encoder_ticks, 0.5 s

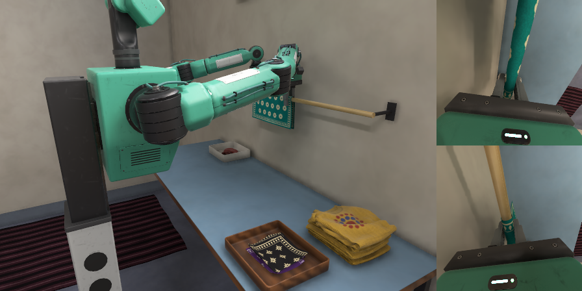R joints 98 -9 -81 37 85 -98 -44, 745 86 414, 7 0 -100, -100 1 -7, 20. L joints 97 37 -82 65 88 -99 -62, 748 325 414, 8 0 -100, -100 1 -8, 20. Torso joints 736. Base. Camera -109 -902 637, 43 85 -31, 89 -46 -3
3166,1943,1125,2467,3021,934,1552,20,3153,2473,1115,2793,3046,920,1337,20,736,0,0,2048

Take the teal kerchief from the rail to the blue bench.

3181,1939,1133,2456,3022,921,1545,16,3167,2470,1122,2787,3048,904,1337,16,737,0,0,2048
